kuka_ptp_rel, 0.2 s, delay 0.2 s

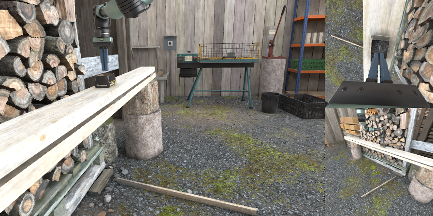R joints -46 57 93 102 -57 -94 33, 446 -78 832, 0 0 -100, 100 2 0, 4. Torso joints 613. Camera 61 987 919, 11 -96 -25, -99 -11 -2

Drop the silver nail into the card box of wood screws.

PTP_REL {A1 0.11, A2 -1.16, A3 1.13, A4 -1.90, A5 1.20, A6 1.91, A7 1.12}
GRIP(0.4)
